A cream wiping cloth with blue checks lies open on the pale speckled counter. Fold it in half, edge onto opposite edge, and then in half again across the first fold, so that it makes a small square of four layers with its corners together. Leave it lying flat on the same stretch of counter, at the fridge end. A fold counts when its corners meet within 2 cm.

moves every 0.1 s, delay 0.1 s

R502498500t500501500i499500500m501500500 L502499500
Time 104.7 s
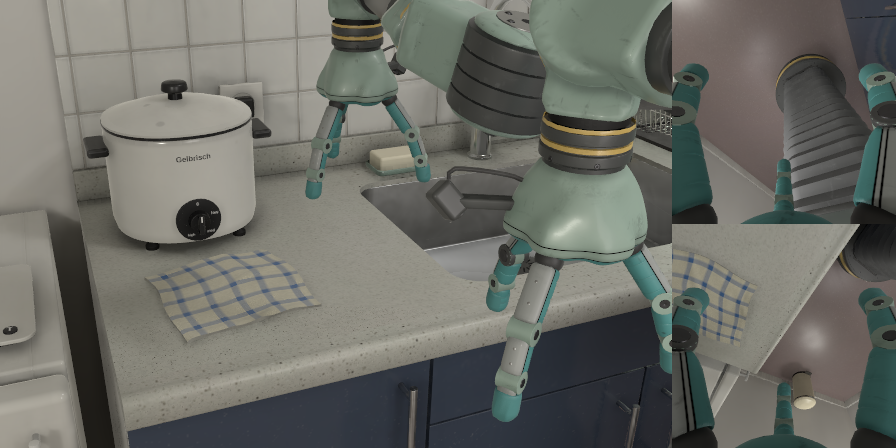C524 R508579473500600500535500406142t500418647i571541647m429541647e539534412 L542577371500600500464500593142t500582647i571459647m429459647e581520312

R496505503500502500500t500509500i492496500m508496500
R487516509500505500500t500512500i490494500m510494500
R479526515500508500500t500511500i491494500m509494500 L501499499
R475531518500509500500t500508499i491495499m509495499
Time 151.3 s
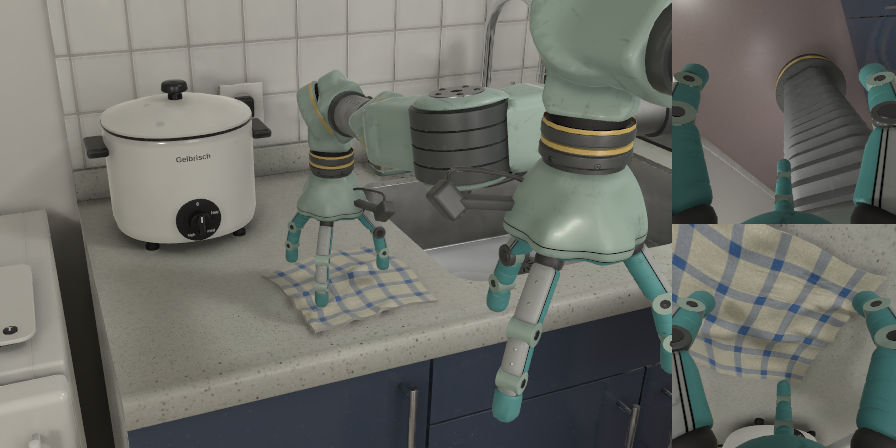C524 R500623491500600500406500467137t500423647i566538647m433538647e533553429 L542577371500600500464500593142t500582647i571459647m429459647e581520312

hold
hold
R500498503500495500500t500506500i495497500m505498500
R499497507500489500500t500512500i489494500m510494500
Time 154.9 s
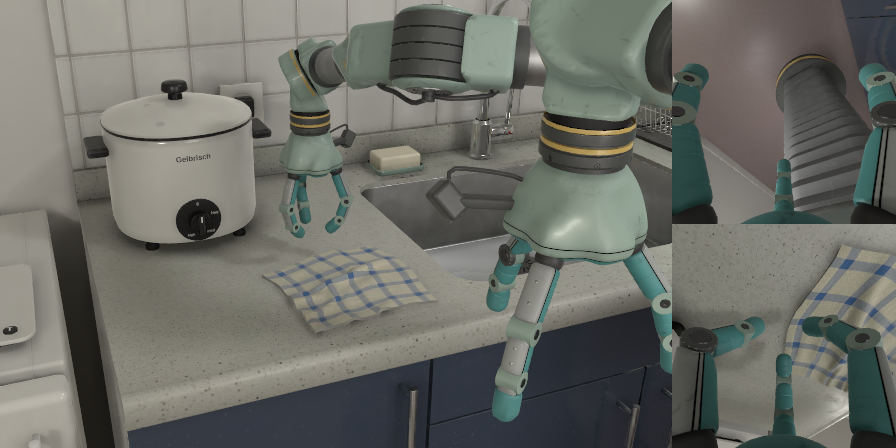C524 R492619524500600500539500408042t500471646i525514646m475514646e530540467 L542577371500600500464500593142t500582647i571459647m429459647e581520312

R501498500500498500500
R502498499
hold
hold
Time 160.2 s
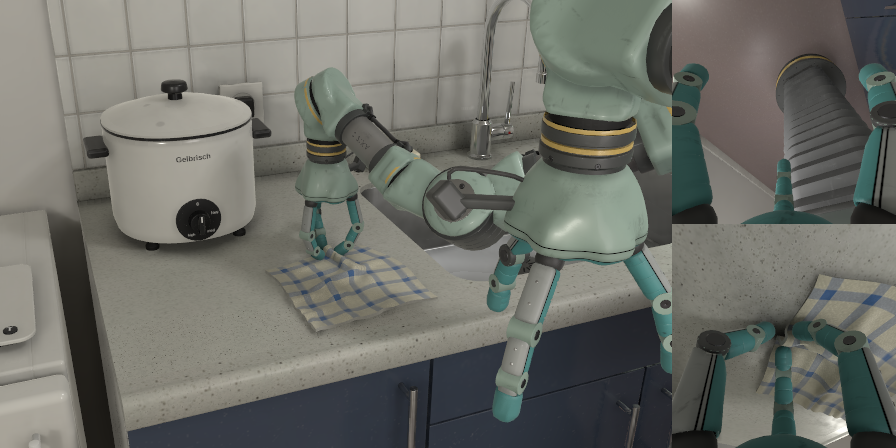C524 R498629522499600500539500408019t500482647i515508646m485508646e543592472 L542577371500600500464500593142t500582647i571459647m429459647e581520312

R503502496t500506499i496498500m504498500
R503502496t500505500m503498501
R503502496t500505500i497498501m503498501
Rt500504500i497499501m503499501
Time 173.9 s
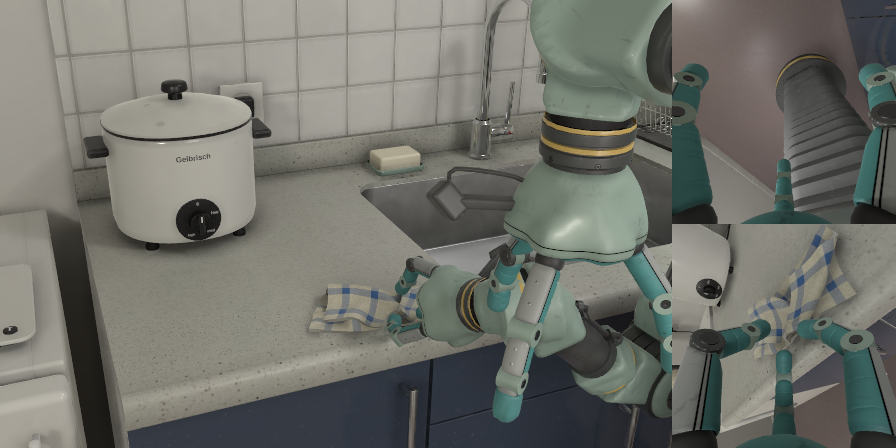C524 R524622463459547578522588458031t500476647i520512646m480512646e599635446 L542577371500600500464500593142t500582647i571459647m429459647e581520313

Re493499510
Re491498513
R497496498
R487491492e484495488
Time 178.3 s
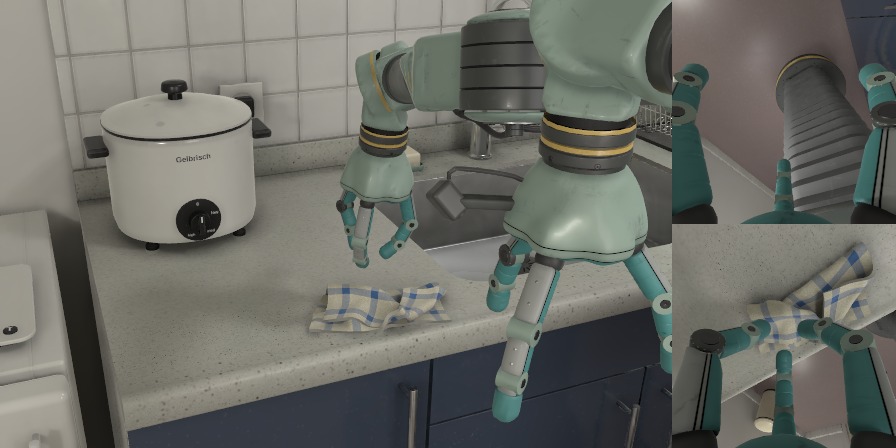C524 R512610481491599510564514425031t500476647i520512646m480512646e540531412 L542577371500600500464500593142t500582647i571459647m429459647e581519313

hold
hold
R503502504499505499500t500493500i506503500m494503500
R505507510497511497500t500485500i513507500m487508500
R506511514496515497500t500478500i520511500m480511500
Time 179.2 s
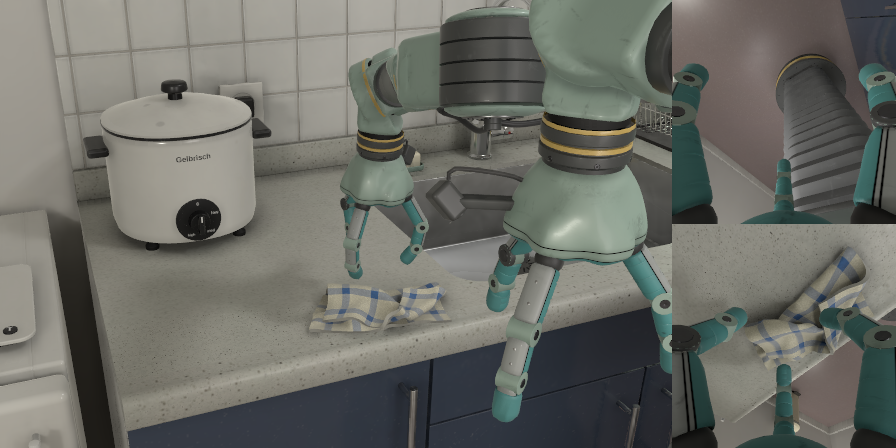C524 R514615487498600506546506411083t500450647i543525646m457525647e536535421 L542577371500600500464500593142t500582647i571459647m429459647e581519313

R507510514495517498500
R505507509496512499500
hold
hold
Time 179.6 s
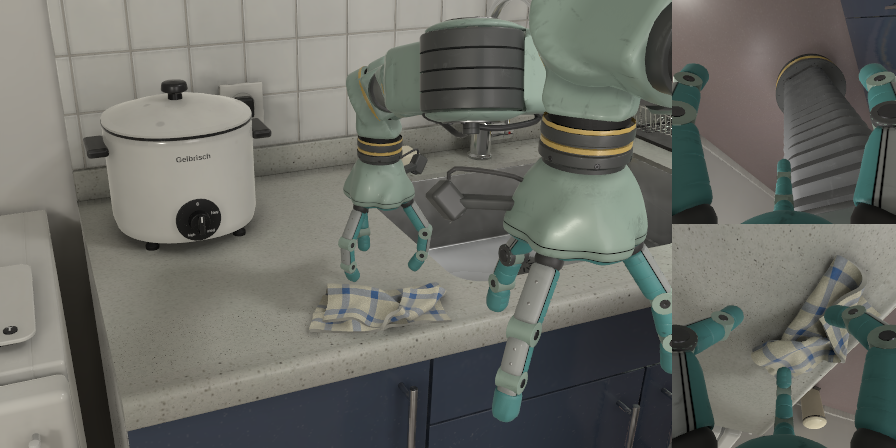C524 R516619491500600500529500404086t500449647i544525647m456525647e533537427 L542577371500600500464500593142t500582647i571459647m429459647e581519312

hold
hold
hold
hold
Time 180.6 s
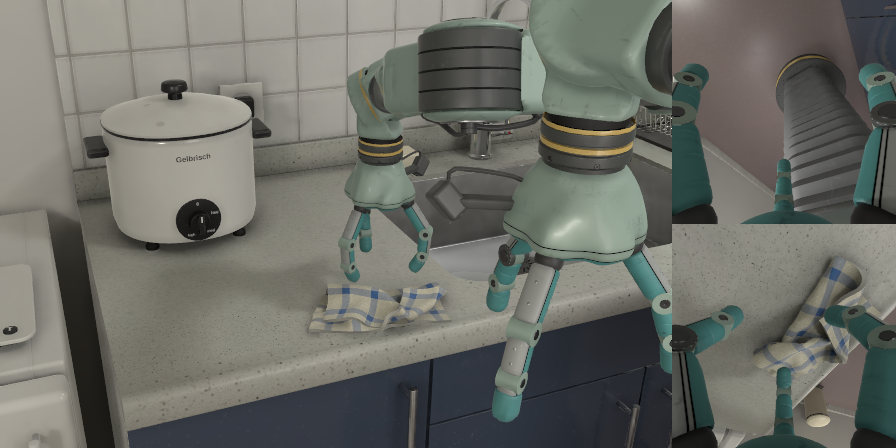C524 R516619491500600500529500404086t500449647i544525647m456526647e533537427 L542577371500600500464500593142t500582647i571459647m429459647e581519312

R500508501500501500500t500496500i504502500m496502500
R499518501500502500500
R499522501i503502500
R499520501
R500515500t500499500
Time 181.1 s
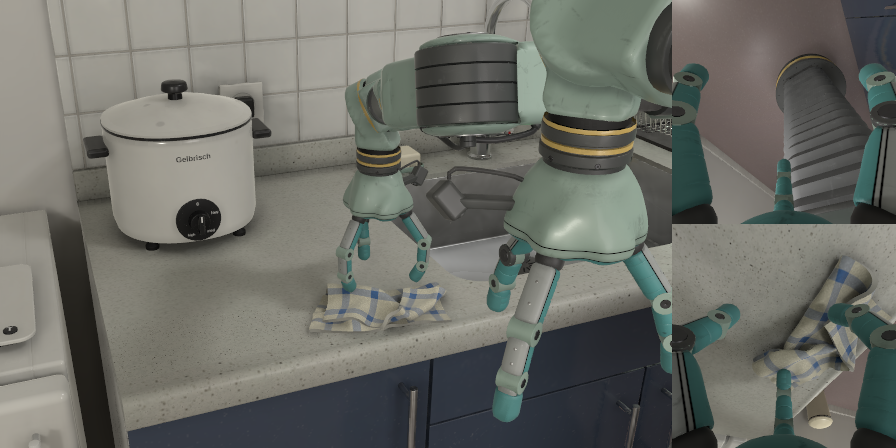C524 R516625492500600500527500404094t500445647i548527647m452527647e533543428 L542577371500600500464500593142t500582647i571459647m429459647e581519312

R501512500
hold
hold
hold
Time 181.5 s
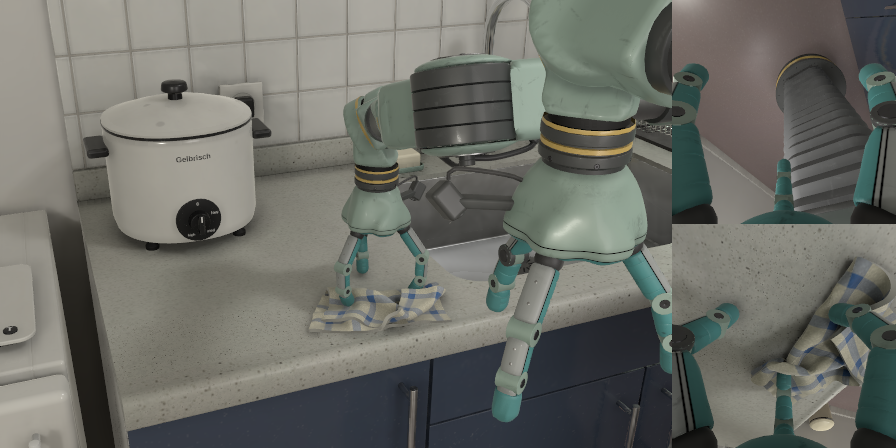C524 R515629492500600500527500404094t500445647i548527647m452527647e533546428 L542577371500600500464500593142t500582647i571459647m429459647e581519312

R501499499
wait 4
R501500500500501500500m500501500
R501501500
hold
hold
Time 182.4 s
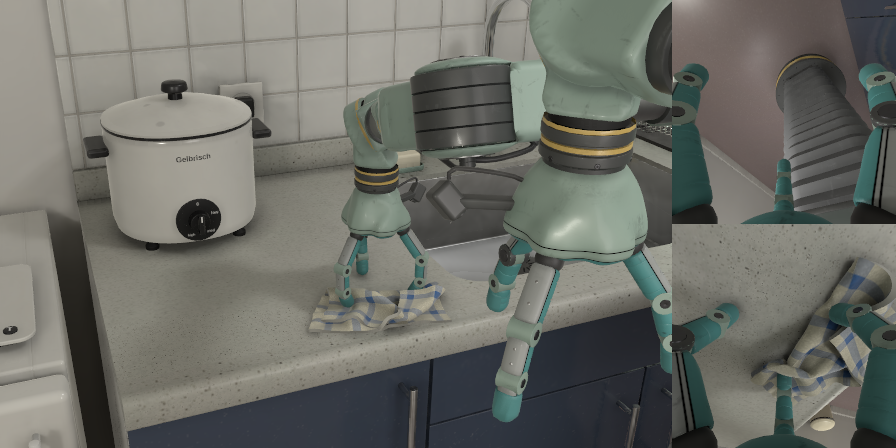C524 R515629492500600500526500403095t500445647i548528646m452528647e533546428 L542577371500600500464500593142t500582647i571459647m429459647e581519312

R500500501501500500500t500496500i504503500m495502500
R499500503t500487500i513508500m486507500
R496500506t500483500i520512499m480511499
R494500509i519511498m481510498
R492500511501500501500i513507497m487507497
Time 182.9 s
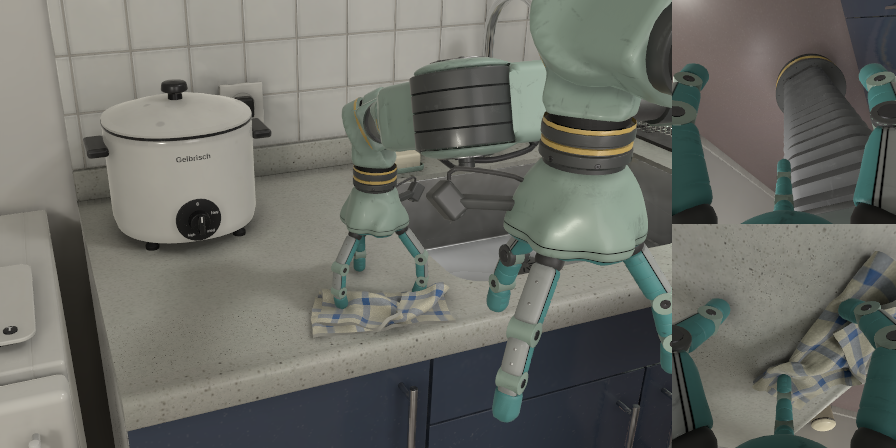C524 R514629493500600500526500403127t500430647i563537647m438536647e532547430 L542577371500600500464500593142t500582647i571459647m429459647e581520313

R492499511e497501511
R492499511i498498501m497501499
R492498511501500500500i494496502m505497502
R491497512i492495502m507496502
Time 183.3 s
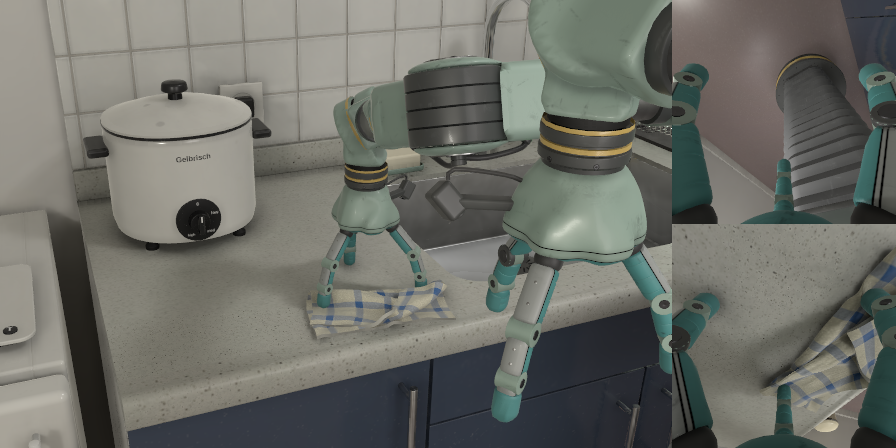C524 R511630497500600501526501403142t500427647i570541645m429541644e531547434 L542577371500600500464500593142t500582647i571459647m429459647e581520313

R491498512i492495502m507496502
R492499511i494497501m505497501
R493499510i496498501m504497501
R494499508i497498501
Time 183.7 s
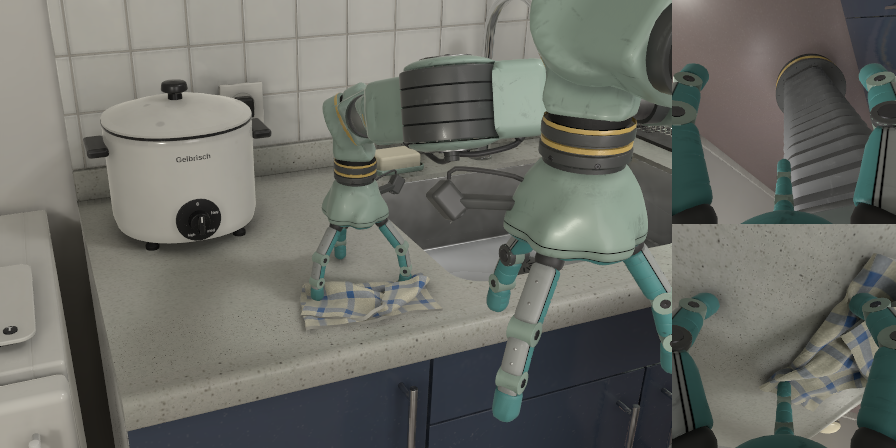C524 R508629501500600501526501404131t500427647i563536646m435538646e530548438 L542577371500600500464500593142t500582647i571459647m429459647e581520313

R496499506501500501500m503498501
hold
Ri499499501
hold
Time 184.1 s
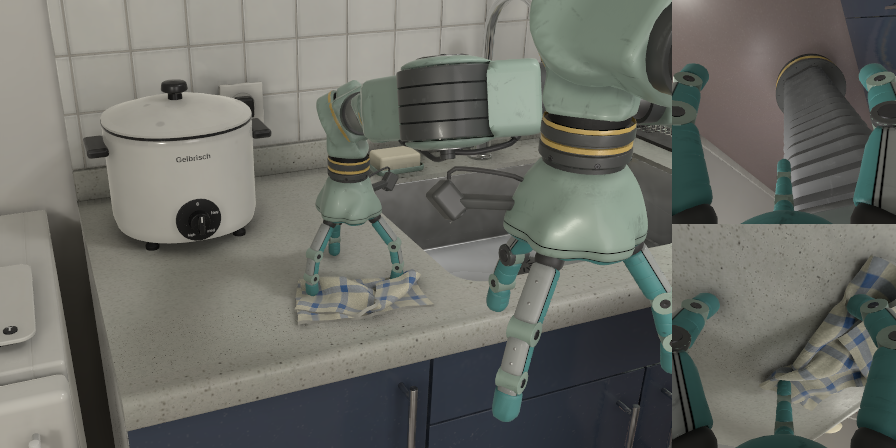C524 R506629503500600502526502404129t500427647i562536647m438536647e530548440 L542577371500600500464500593142t500582647i571459647m429459647e581520313

R501500500
Ri499499500
hold
R501500500t500492499i508503500m493503500
R500500500500500500500t500491500i510505500m490505500
R499500500i510505500m490505500
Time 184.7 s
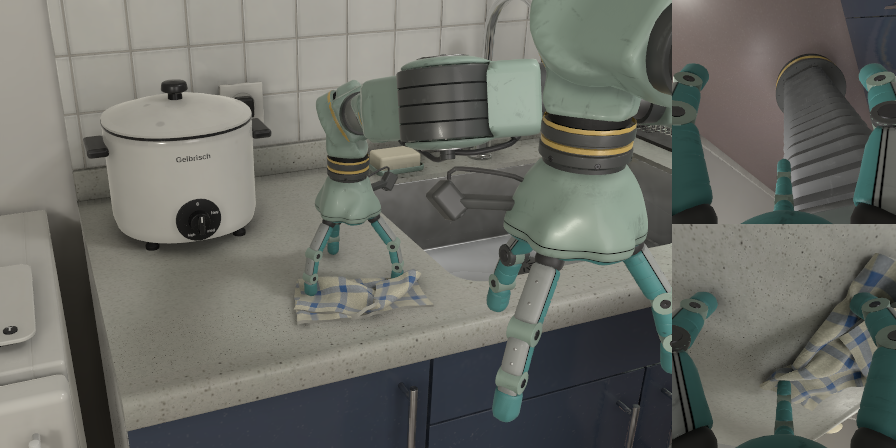C524 R506629504499600502526502404142t500420646i569540647m431539647e530548440 L542577371500600500464500593142t500582647i571459647m429459647e581520313

R498500500i505503499m494503499
R498500500
R497500500501500499500
Ri500499500m500499500
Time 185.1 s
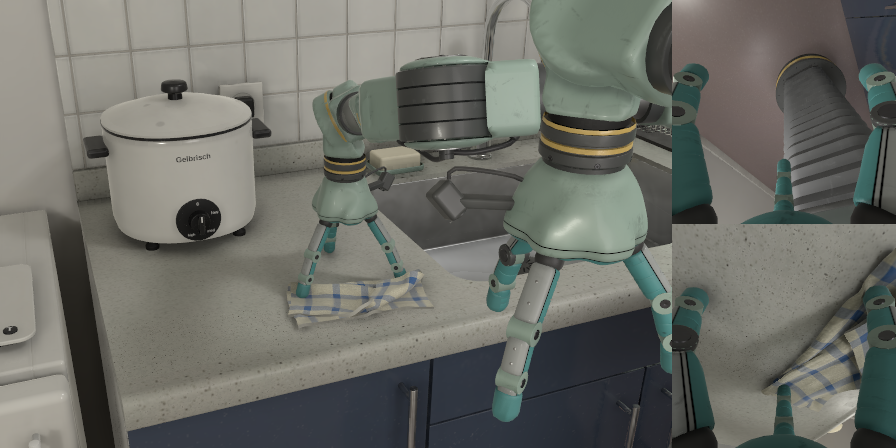C524 R504630504500600501526501404142t500418647i574543646m426543646e530549441 L542577371500600500464500593142t500582647i571459647m429459647e581520313

R498499500i499499500
Rm502498501
Ri498499501
Rm503498501
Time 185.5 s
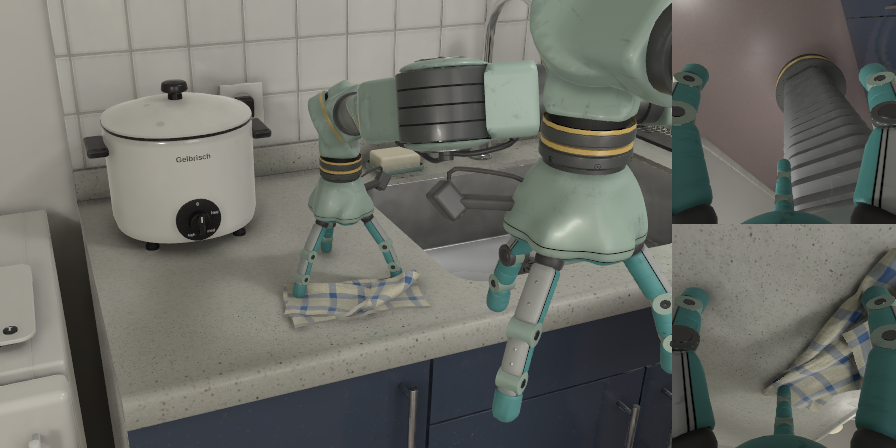C524 R503629504500600502526501404142t500418647i572541647m427542646e530549441 L542577371500600500464500593142t500582647i571459647m429459647e581520313

hold
Ri498500500m503497501
Rm503497501
Ri498499500m503497501
Rm503498501
hold
R502496500m503499502
R502490501
R501483501500500500500
R501477502499499500500m501500500
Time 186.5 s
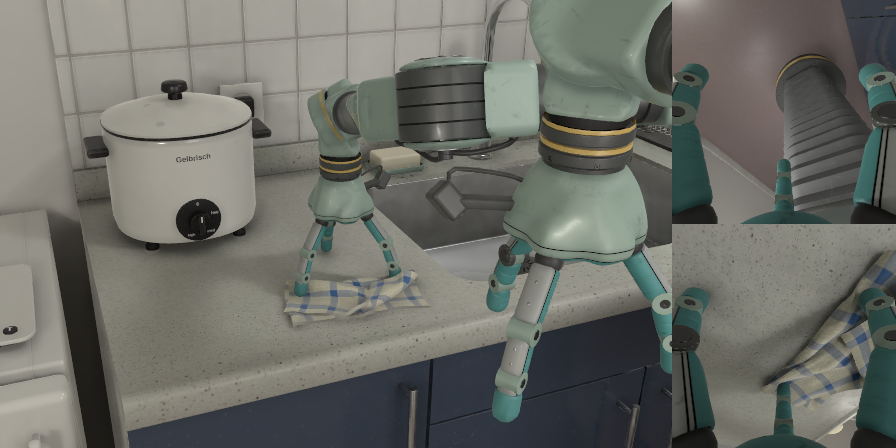C524 R504628504501600502526502404142t500418647i570541647m430540647e530547441 L542577371500600500464500593142t500582647i571459647m429459647e581520313

R503475501499496501500i501500500m499501499
R506474500499491500500m498501499
R510477497499484500500
R513480494500477500500
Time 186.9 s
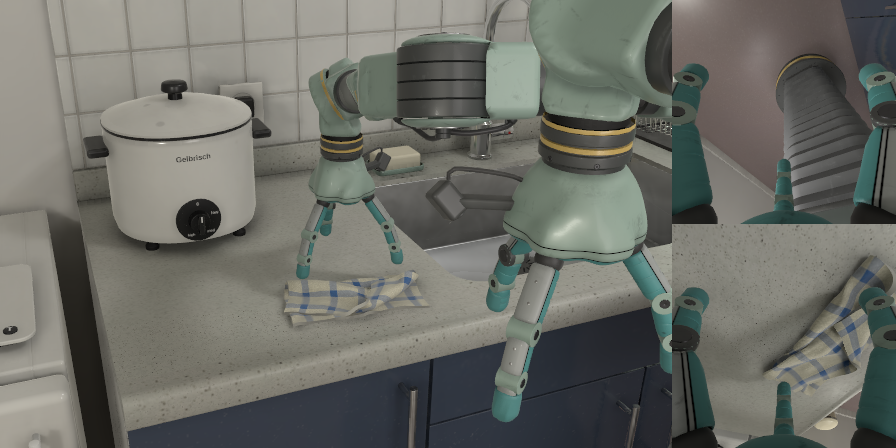C524 R504620505500600501532501405142t500418647i571541646m430540647e530540441 L542577371500600500464500593142t500582647i571459647m429459647e581520312

R516483492500472500500
R517485490500471500500
R513489493500478500500
R508493496
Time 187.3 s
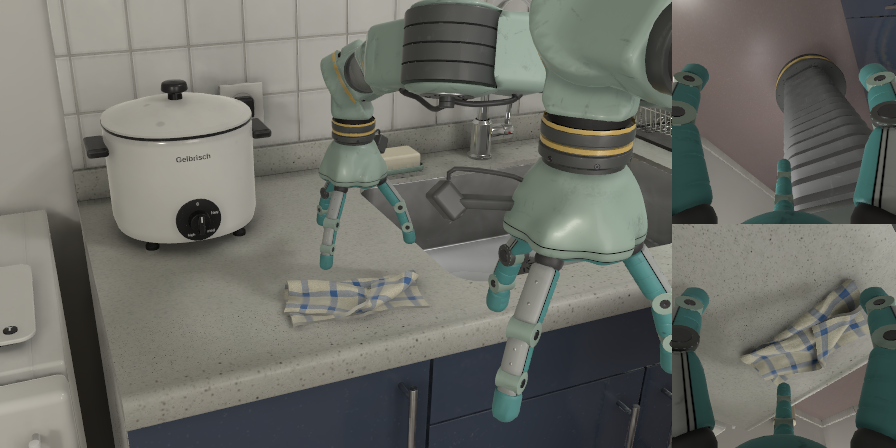C524 R509615502500600500560500420142t500418647i571541646m429541647e531532439 L542577371500600500464500593142t500582647i571459647m429459647e581520312

hold
hold
hold
hold
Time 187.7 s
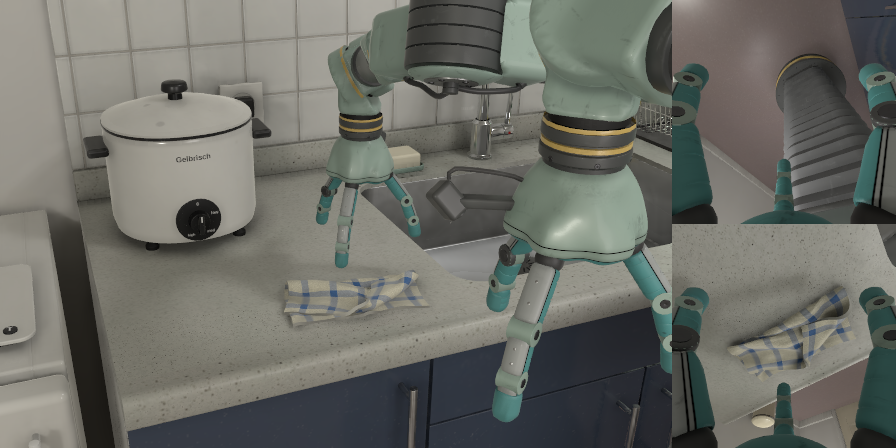C524 R510614502500600500565500424142t500418647i571541646m429541647e532531439 L542577371500600500464500593142t500582647i571459647m429459647e581520313

R503500498499491500500t500505500i495498500m504498500
R505501498499482499500
R506503498498475499500i496498500m504498500
R506503498498473499500t500503500i496498500m503498500
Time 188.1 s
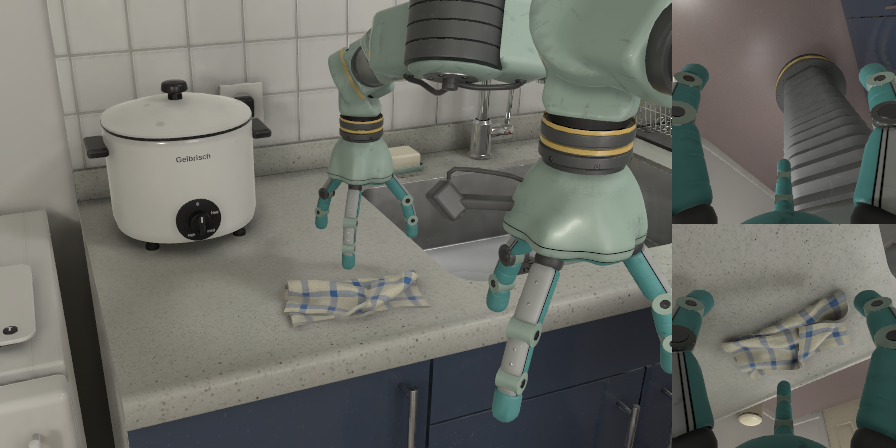C524 R511615501501600499577499436138t500423647i566538647m433538647e532529440 L542577371500600500464500593142t500582647i571459647m429459647e581520312

R506503497498473499500t500503500i496498500m503498500
R506503497499473500500t500503500i496498500m503498500e501489505
R507502497499473500500t500503500i496498500m503498500e501489506
R507502497499473500500t500503500i496498500m503498500
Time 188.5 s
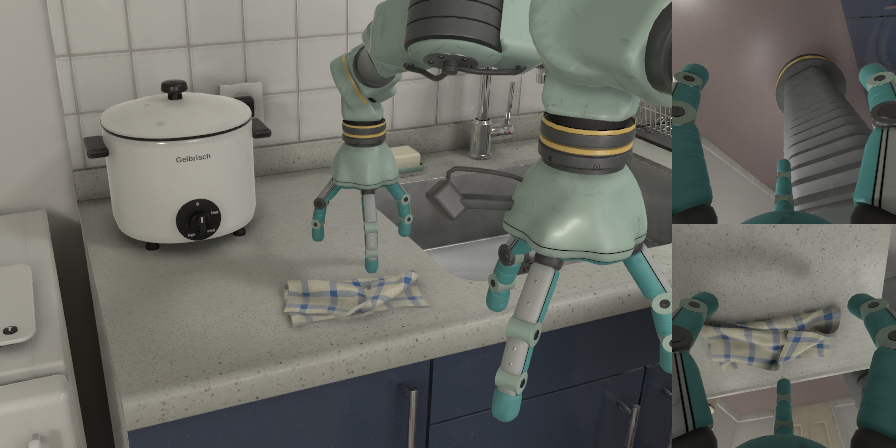C524 R513617500502600498593497464128t500427647i561536647m437536647e532525442 L542577371500600500464500593142t500582647i571459647m429459647e581519312

R507503497498473499500i497498500m503498500
R506503497498473499500t500503500i497498500m503499500
R506503497498473500500t500503500i496498500m503499500
R506503497498474500500t500503500i496498500m503499500
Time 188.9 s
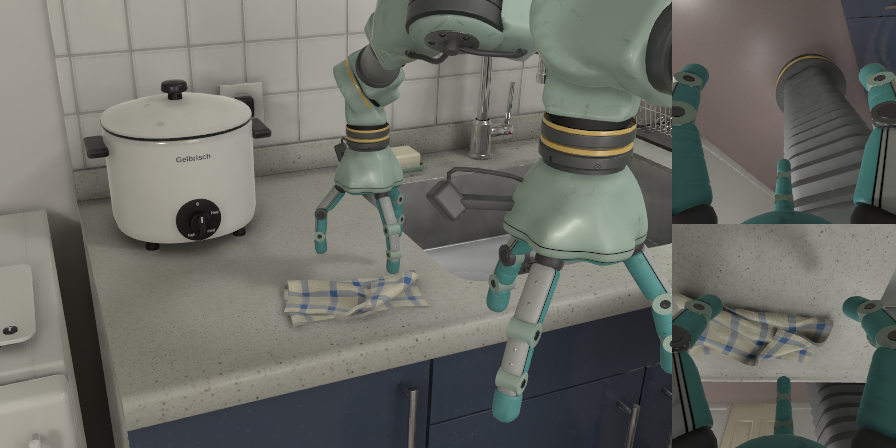C524 R514618499504600496600496496120t500431647i557533647m441534647e533522445 L542577371500600500464500593142t500582647i571459647m429459647e581520312

R507503497498474500500t500503500i496498500m503498500
R506503497498475500500t500503500i496497500m503498500
R504501498498482500500t500503500i496497500m503498500
Rt500503500i496497500m503498500
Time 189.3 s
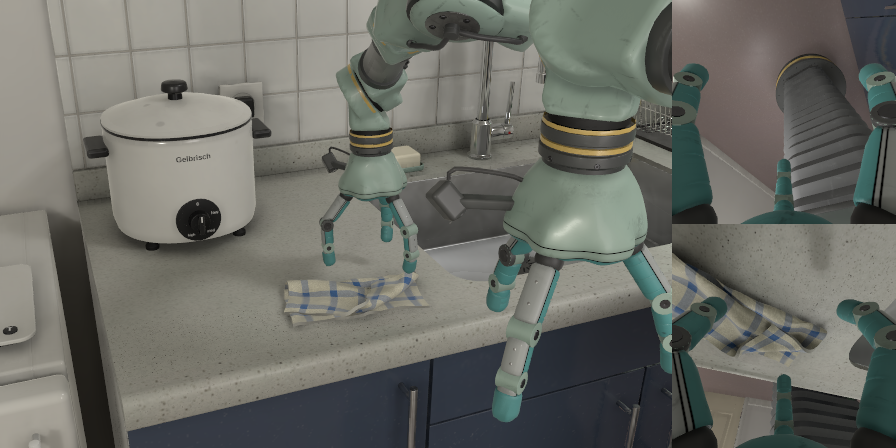C524 R516620498505600495597496525111t500434647i553530647m444532647e533520447 L542577371500600500464500593142t500582647i571459647m429459647e581520312

Rt500503500i496498500m503498500
Rt500504500i496498500m503498500
Ri496498500m503498500
Rt500504500i496498500m503498500
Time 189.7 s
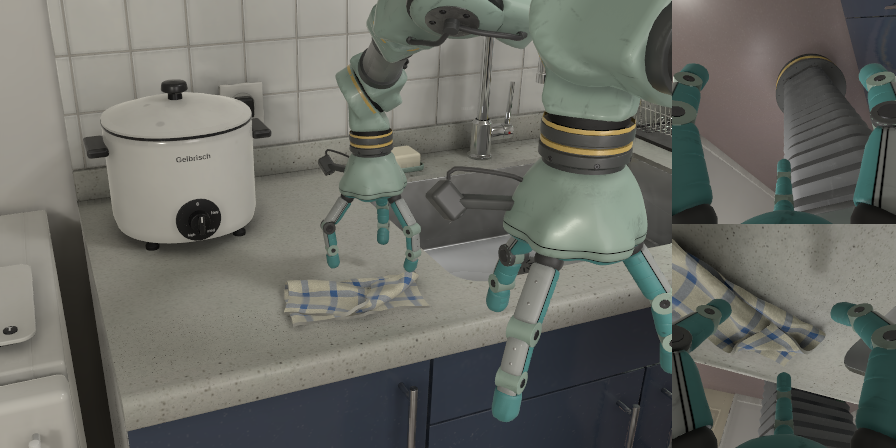C524 R516620498505600495596496527102t500439647i548528647m448530647e533519448 L542577371500600500464500593142t500582647i571459647m429459647e581520312

Ri496497500m505497500
Rt500525500i485491501m518490500
Rt500521503i492496504m511494503
Rt500515504i492496504m510494503
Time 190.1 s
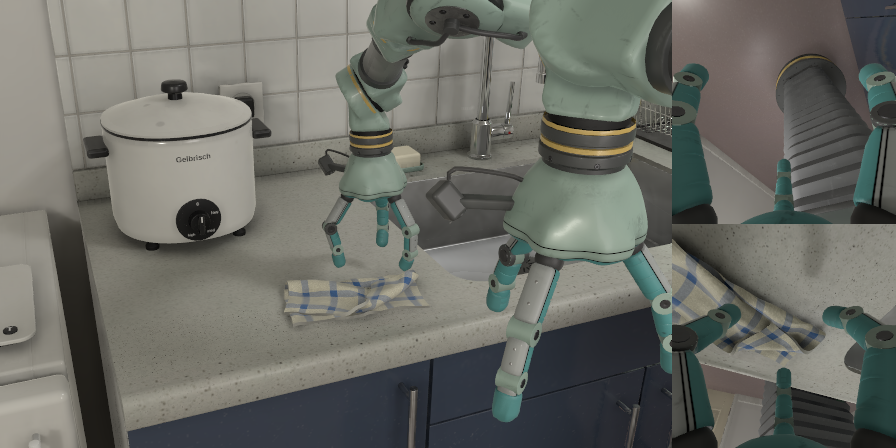C524 R516620498505600495596496527072t500458648i538522648m460523648e533519448 L542577371500600500464500593142t500582647i571459647m429459647e581520312

Rt500514502i492495503m510494502
Rt500518500i489493501m512493501
Rt500521498i487492500m513492500
Rt500521496i486492499m514492499
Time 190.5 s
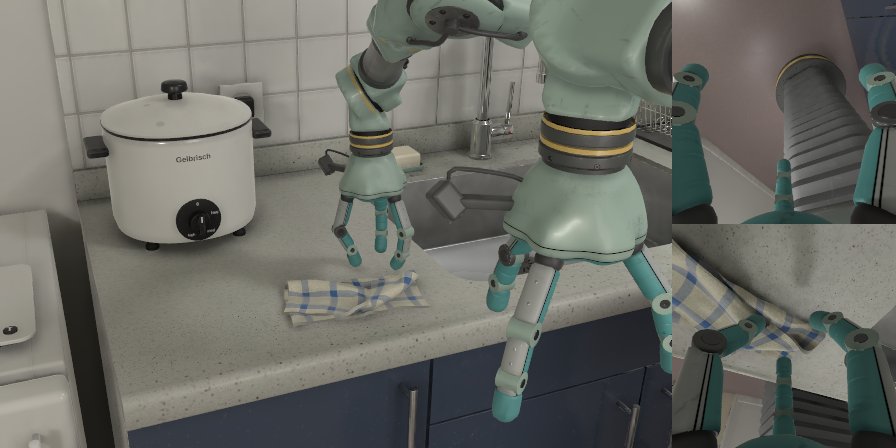C524 R516620498505600495596496527042t500477650i528516651m472516650e533520448 L542577371500600500464500593142t500582647i571459647m429459647e581520312

Rt500515497i486492498m514492498
Ri486492497m514492497
Rt500503499i487493496
hold
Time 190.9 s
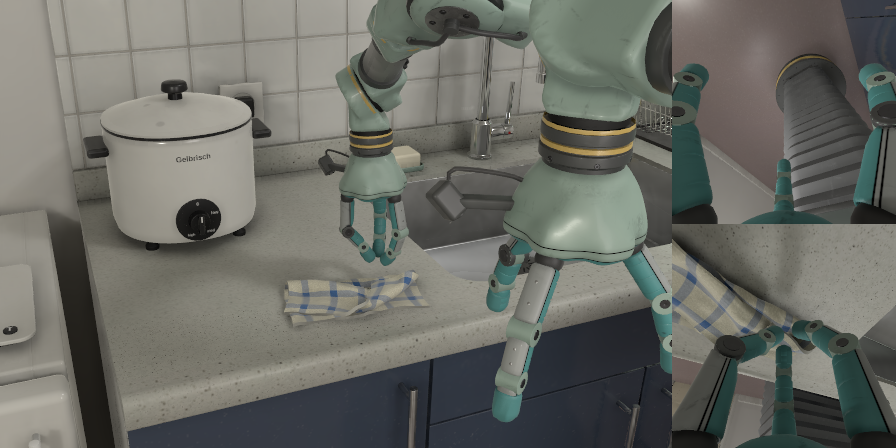C524 R516620498505600495596496527008t500492647i512507648m487507648e533520448 L542577371500600500464500593142t500582647i571459647m429459647e581520312

hold
R504505500500501501500
R507512501501502501500
R510516501
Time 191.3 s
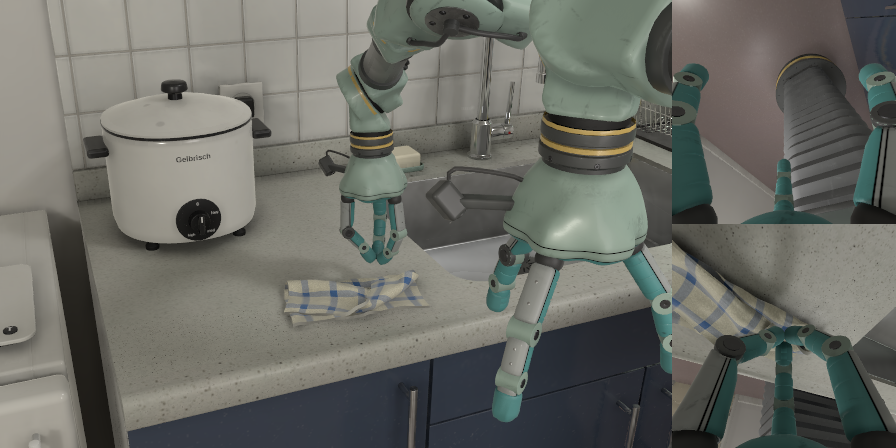C524 R517622499505600495596497526003t500492647i508505647m489506647e533521448 L542577371500600500464500593142t500582647i571459647m429459647e581520312

R510515499500502500500
R508513497
R507511496500501500500
R505510497
